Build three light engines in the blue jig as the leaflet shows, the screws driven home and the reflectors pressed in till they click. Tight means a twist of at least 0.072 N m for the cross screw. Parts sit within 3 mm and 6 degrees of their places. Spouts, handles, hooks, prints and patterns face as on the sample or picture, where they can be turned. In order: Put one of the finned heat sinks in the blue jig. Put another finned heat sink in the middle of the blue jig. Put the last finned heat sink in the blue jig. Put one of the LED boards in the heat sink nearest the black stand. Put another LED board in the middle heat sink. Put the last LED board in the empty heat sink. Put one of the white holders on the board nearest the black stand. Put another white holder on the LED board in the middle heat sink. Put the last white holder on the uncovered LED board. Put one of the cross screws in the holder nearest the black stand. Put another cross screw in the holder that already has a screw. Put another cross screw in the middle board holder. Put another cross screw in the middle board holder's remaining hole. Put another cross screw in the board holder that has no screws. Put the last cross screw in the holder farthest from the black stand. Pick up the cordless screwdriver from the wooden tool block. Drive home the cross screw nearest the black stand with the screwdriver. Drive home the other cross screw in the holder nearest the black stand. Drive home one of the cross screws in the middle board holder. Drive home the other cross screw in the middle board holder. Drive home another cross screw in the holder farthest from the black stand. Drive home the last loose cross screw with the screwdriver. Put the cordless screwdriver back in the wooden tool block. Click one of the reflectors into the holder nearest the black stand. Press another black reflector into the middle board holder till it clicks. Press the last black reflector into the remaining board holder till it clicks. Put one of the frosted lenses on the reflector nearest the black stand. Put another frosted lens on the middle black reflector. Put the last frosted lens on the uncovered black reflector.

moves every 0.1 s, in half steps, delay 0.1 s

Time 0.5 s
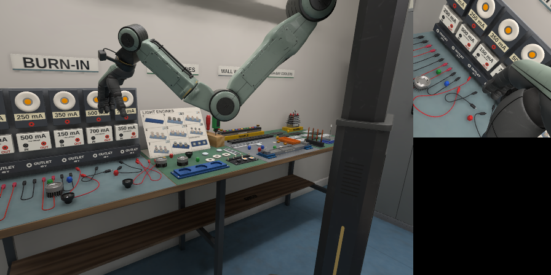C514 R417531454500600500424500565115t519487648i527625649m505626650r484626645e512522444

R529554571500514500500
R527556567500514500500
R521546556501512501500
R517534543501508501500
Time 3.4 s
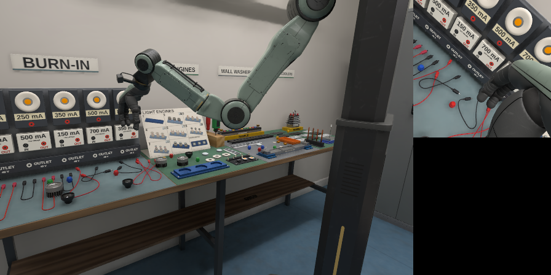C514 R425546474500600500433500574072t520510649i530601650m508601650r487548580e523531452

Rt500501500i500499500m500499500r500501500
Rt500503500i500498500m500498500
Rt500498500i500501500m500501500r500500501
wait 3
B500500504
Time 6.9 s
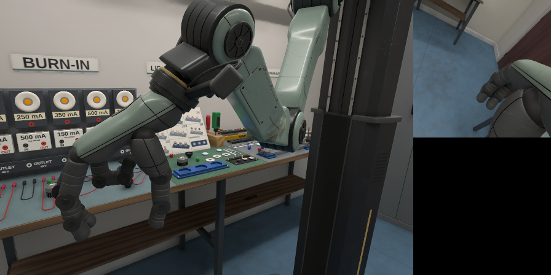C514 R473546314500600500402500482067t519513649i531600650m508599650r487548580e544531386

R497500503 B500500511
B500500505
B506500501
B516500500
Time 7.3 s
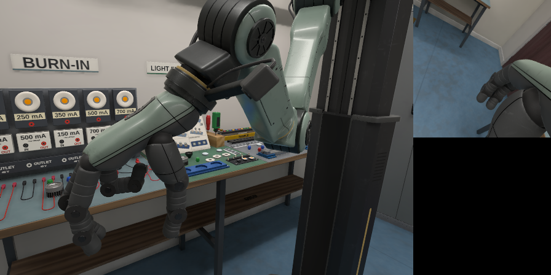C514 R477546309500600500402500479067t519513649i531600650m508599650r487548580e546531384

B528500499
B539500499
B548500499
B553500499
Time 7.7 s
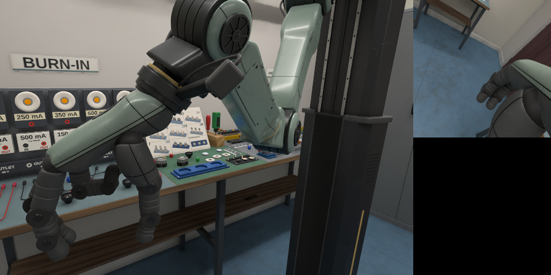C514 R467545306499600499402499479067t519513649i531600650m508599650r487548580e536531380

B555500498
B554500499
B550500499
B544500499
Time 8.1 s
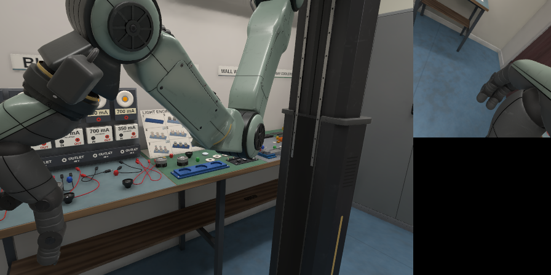C514 R444546297500600500402500479067t519513649i531600650m508599650r487548580e513531372

B534500499
B523500500
B512500500
hold
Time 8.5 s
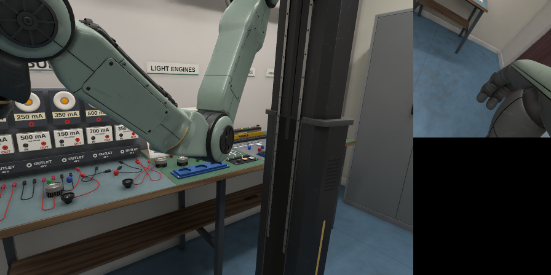C514 R429546292500600500402500479067t519513649i531600650m508599650r487548580e498531366

hold
hold
hold
hold
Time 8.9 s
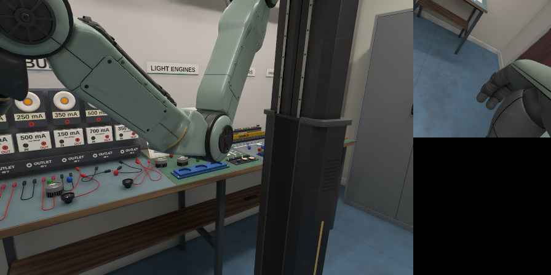C514 R429545292500600500402500479067t519513649i531600650m508599650r487548580e498531366

R489502522
R481502549
R469508573500498500500
R462514586
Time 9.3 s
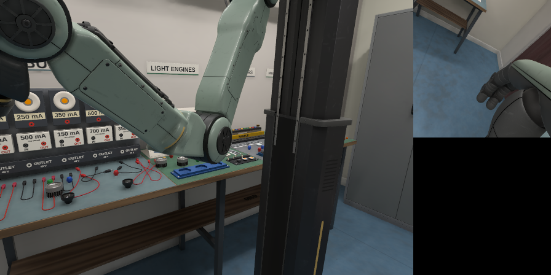C514 R427546297500600500402500479067t519513649i531600650m508599650r487548580e497532369

R458520591500498500500
R458522593
R459522591
R459524591500498500500
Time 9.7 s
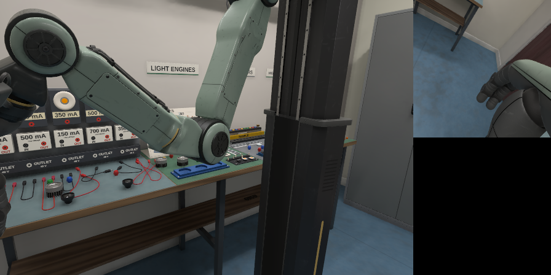C514 R418550316500600499403500477067t519513649i531600650m508599650r487548580e497537381

R458524591
R458524593
R458526591502498500500
R460526591
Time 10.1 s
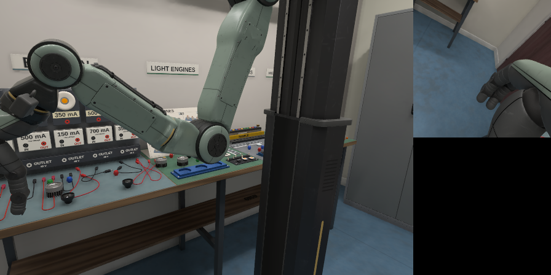C514 R409555336500600499403500476067t519513649i531600650m508599650r487548580e498540392

R461526590
R458526591
R458526591500498500500
R458526591
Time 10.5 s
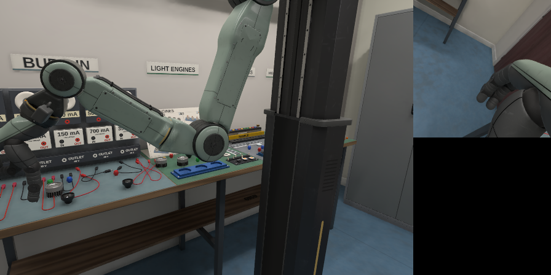C514 R400561357500600500403500475067t519513649i531600650m508599650r487548580e498542400

R458526591501498502500
R460526591
R460526591
R458526591500498500500
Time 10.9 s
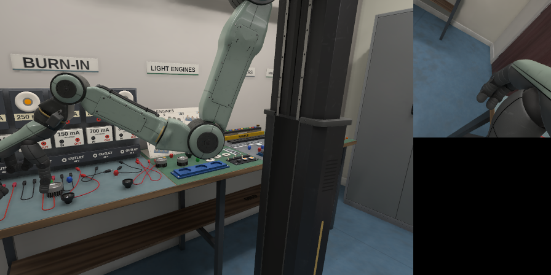C514 R390567377500600500404500473067t519513649i531600650m508599650r487548580e497542406

R459528589
R458526591
R458526591502500500500
R459526589502498500500
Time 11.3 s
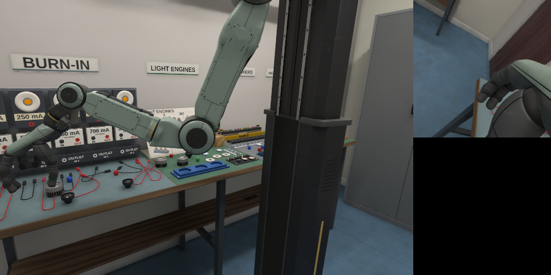C514 R381573397500600499404500472067t519513649i531600650m508599650r487548580e491540411

R461526590
R460526591501498502500
R458528591
R458526591
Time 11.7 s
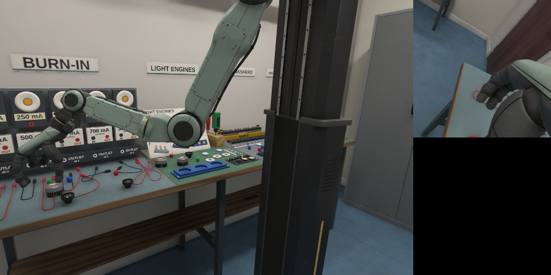C514 R372579417500600500404500471067t520513649i531600650m508599650r487548580e483537418

R458526591
R459526589502498500500
R461524588
R462522584
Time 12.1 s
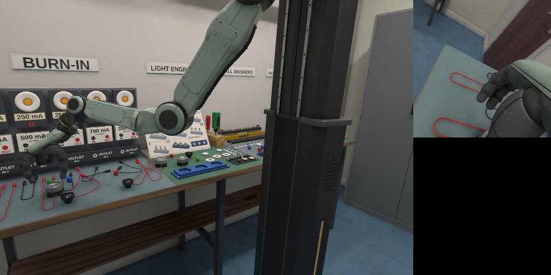C514 R363585437501600500405500470067t519513649i531600650m508599650r487548580e473530427

R471518565500500502500
R479512545
R491506522
R497500505
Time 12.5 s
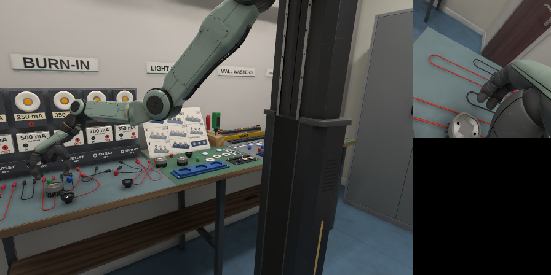C514 R357589452500600499405500469067t519513649i531600650m508599650r487548580e464521436

hold
hold
hold
R502520492502498500500
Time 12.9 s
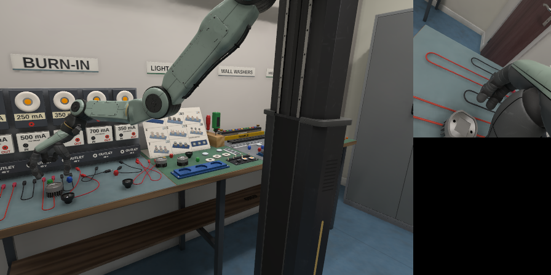C514 R356589452500600500405500469067t519513649i531600650m508599650r487548580e463520436

R503538486502496500500
R503542488
R501532494
R500530498
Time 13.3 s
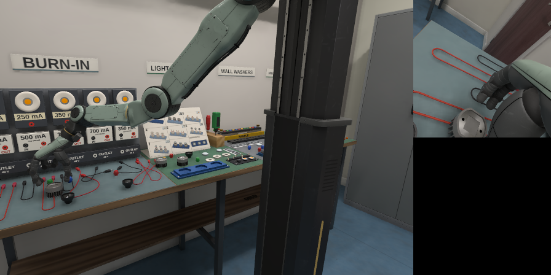C514 R357596451500600501405500468067t519513649i531600650m508599650r487548580e463520436

R500526500
R500516502
hold
hold
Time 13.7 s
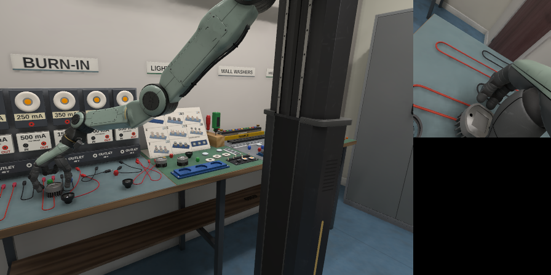C514 R357601450500600501405500468067t519513649i531600650m508599650r487548580e461518436

Rt500502500i500499500m500498500
Rt500505500i500495500m500495500
Rt500508500i500492500m500492500
Rt500510500i500490500m500490500
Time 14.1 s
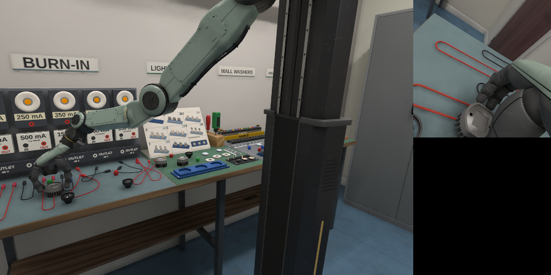C514 R357601450500600501405500468061t520516649i531596650m508596650r487548580e461519436

Rt500511500i500490500m500490500
Rt500503500i500495500m500495500
Rm500498499
Rt501510498i500496499m500496498r500500498
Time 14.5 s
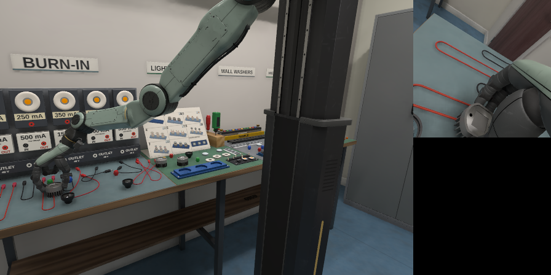C514 R357601450500600501405500468047t520522649i531588650m508588650r487548580e461519436

Rt501518496i499492498m500493497r500500496
Rt501519496i499491498m500491498
Rt501520496i499489498m500489498r500500496
Rr500500497
Rr500500497
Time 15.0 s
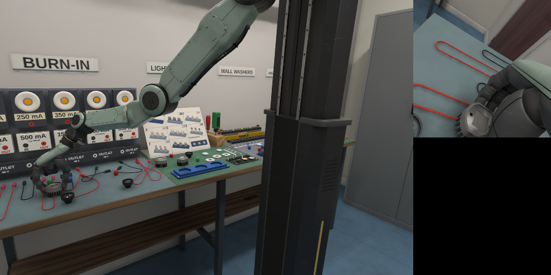C514 R357601450500600501405500468045t520524649i531588650m508588650r487549575e461519436

Rr500501497
hold
R502496500i499490498m499490497r500501497
R508484502500502500500
